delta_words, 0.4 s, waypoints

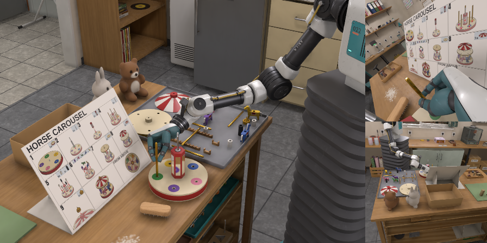R -86 954 1276, -5 45 -89, -100 2 7, 0, tips 16 38 125, 17 56 126, 6 45 63, -10 43 56, -22 42 51. Base. Camera 1860, 0 54 84, 100 0 0

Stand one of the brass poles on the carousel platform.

R down 8 tipaway 0 open 1t503511497i501487495m500500500r500500500l500500500 B500500500
